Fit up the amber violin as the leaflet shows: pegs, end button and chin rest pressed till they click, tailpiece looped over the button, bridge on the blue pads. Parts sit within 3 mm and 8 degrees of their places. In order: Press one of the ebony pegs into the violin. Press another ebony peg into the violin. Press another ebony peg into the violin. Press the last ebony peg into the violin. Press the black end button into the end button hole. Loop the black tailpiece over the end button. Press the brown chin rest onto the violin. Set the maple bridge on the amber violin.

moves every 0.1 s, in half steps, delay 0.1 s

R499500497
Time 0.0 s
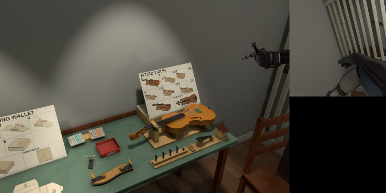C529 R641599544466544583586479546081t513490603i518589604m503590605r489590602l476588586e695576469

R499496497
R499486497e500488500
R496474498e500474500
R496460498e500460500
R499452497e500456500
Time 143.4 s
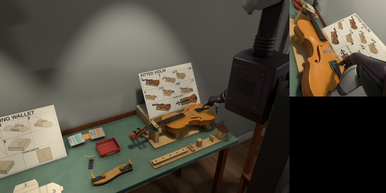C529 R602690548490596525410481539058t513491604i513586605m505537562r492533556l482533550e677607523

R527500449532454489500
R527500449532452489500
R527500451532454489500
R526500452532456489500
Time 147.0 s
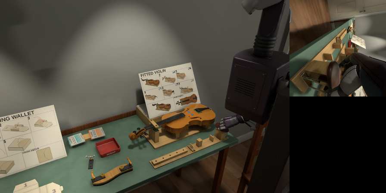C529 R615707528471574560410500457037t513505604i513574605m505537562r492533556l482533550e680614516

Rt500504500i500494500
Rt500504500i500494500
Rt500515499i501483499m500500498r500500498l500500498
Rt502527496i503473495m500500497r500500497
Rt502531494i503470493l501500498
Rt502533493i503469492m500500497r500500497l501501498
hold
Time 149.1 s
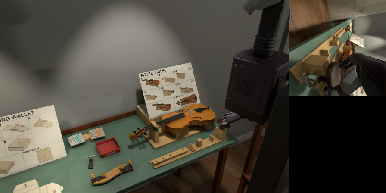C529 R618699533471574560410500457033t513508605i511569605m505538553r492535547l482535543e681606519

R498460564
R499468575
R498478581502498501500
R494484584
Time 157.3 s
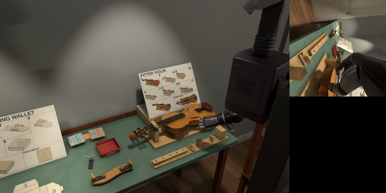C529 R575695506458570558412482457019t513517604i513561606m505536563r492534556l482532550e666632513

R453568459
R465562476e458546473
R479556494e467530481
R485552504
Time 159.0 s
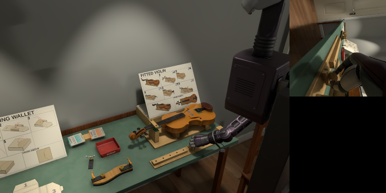C529 R566719502457570557412482456006t513525604i513551605m505536563r492534556l482532550e652646503

Rt500504500i501495500
Rt500504500i501495500
Rt500504500i501495500
Rt500504500i501495500
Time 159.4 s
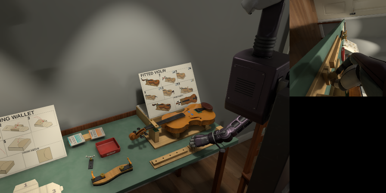C529 R567719502457570557412482456000t513529604i514546606m505536563r492534556l482532550e652646503

Rt500504500i500496499
Rt500505500
Rt500502499i500496499
Rt500507497i501492497m500500498r500500498l501501499
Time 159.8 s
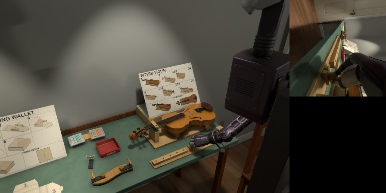C529 R567719502457570557412482456000t513532605i514544606m505536563r492534556l482532550e652646503

Rt500506497m500500497l501500498
Rt501507498r500500497
Rm500500497l500500498
Rm500500497r500500498l500500498
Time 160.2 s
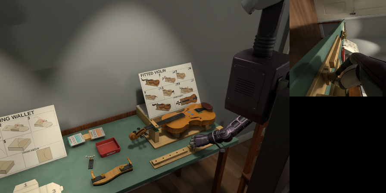C529 R566719502457570557412482456000t513532604i514543605m505536560r492534553l482533547e652646503

R498498499r500500498
R498494499m500500497r500500498l500501498
R498486499
R498478499r500501498
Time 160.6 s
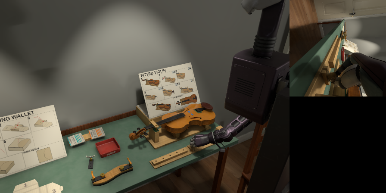C529 R566718502457570557412482456000t513532604i514543605m505537556r492534551l482534545e653646503

R499466502
R503456508
R504446520
R506434532
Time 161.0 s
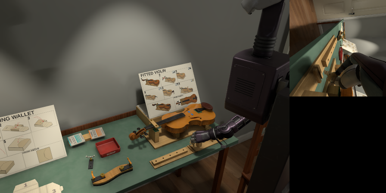C529 R567710503457570557412482456000t513532604i514543605m505537556r492535550l482534545e657642507

R507426544
R509422549500502500500e525444553
R508422551e523440554
R509424554
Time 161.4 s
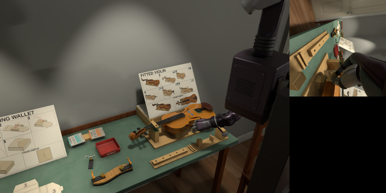C529 R569695513458570557412482457000t513532604i514543605m505537556r492535550l482534545e662632517

R508436560
R506452565
R503470575
R502482586
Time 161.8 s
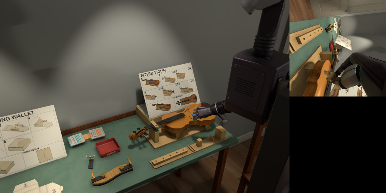C529 R571684526458570557412482457000t513532604i514543605m505537556r492535550l482534545e665622523

R501492592
R501496592
R500502585
R500510572
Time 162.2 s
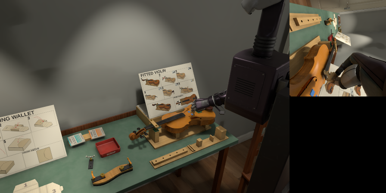C529 R571683544458570557412482457000t513532604i514543605m505537556r492535550l482534545e665619525

R500518554
R502524537
R502524523
R503518513
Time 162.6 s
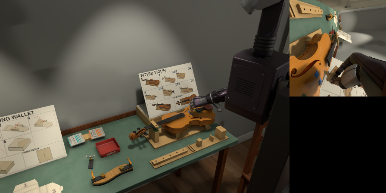C529 R572688553457570557412482457000t513532604i514543605m505537556r492535550l482534545e664626520

R502510505
hold
R498500499
hold
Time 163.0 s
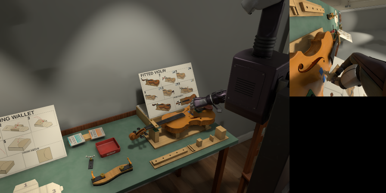C529 R572689554458570557412482457000t513532604i514543605m505537556r492535550l482534545e664628519

hold
hold
hold
R496498500
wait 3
R496500496501500498500
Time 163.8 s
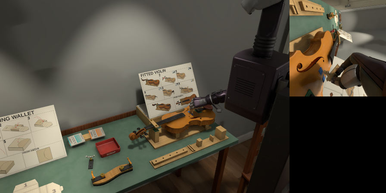C529 R572689554458570558412482457000t513532604i514543605m505537556r492535550l482534545e663628519

R494500495501500494500
R488500492503500490500t500507498i501493498m500501499r500501499
R493502496505502489500
R498504499505502489500e477460542
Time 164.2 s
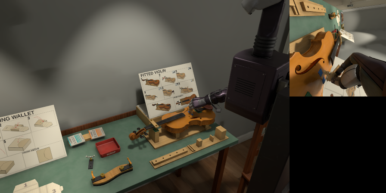C529 R571689554461571559411487457000t512532604i514543605m505537555r492535549l482534545e660622526

R501506498504502491500
R499504497
R500506496
R499506497
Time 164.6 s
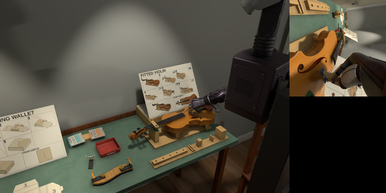C529 R571691554465571561410491458000t512532605i514542605m505537555r492536549l482534545e658619529

hold
hold
hold
hold
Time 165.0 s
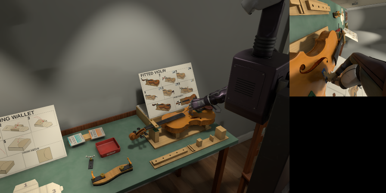C529 R571691554465571561410491458000t512532604i514542605m505537555r492536549l482534545e658619529

hold
R499502497
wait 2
Rt502508497i501494498
hold
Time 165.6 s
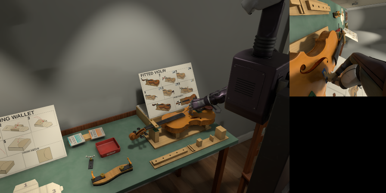C529 R571691554465571561410491458000t511532604i514543605m505537555r492536549l482534545e658619529

hold
R498498499
R498496499
hold
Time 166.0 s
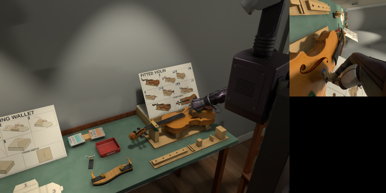C529 R571691554465571561410491458000t512532604i514543605m505537555r492536549l482534545e658619529

R495498497
R496500496
hold
R498500499
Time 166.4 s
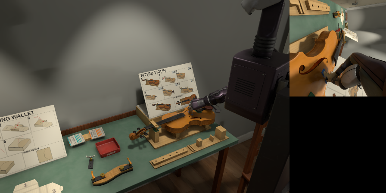C529 R571691554465571561410491458000t512532604i514543605m505537555r492536549l482534545e658619529

R498500499
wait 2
Rt501504499i500497499
Rt501500500i500501500
Rt500498500i500502500
Rt500496500i499504500
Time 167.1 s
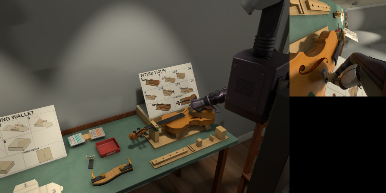C529 R571691554465571561410491458000t512531604i514543605m505537555r492536549l482534545e658619529

Rt500490500i498516501m500500502r500500501l500500501
Rt501488500i498519499m500499504r500500503l500499503
Rt501492500i499513499m500500505r500498505
Rt501499500i500504499m500501503l500499503
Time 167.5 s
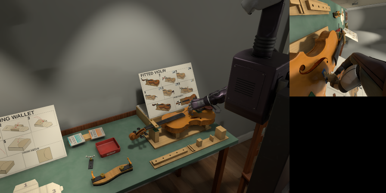C529 R571692554465571561410491458015t512520604i513558605m505537558r492535552l482533547e658619529

Rm500500502
Ri500498500m500500502r500500502
Rl500500501
R499498497
Rm500500501
R502496496l501500501
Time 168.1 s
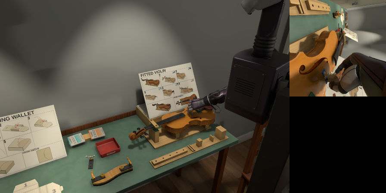C529 R571691554465571561410491458013t513522604i513557605m505537561r492534555l482533549e658619529

R503490495m500500501
R504484488
R505476485m500500501
R510470480
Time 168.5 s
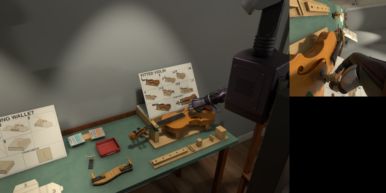C529 R572689552465571561410491458013t513522604i513557605m505537562r492534555l483533550e659616530

R512458475
R517448466
R522436455
R526426448
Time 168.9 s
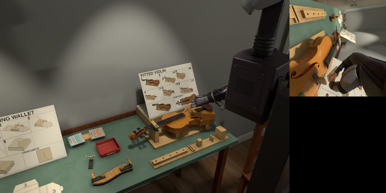C529 R575679546465571561410492458013t513522604i513557605m505537562r492534555l483533550e664608532

R530418443
R532414440
R527424446
R518446460
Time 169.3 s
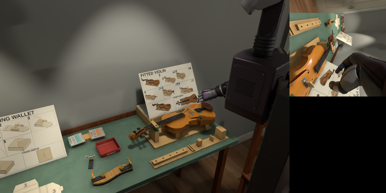C529 R582663535465571561410492458013t513522604i513557605m505537562r492534555l483533550e673597530

R509468478
R503486490
hold
hold
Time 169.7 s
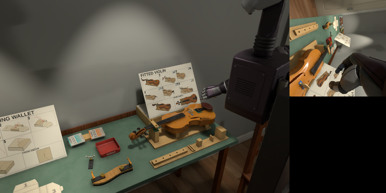C529 R583659532465571561410492458013t513522604i513557605m505537562r492534555l483533550e675594528

hold
hold
hold
hold
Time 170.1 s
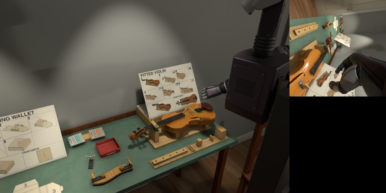C529 R583659532465571561410491458013t513522604i513557605m505537562r492534555l483533550e675594528

hold
hold
hold
hold
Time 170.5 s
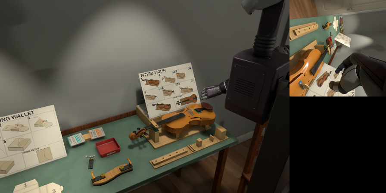C529 R583659532465571561410491458013t513522604i513557605m505537562r492534555l483533550e675594528

done
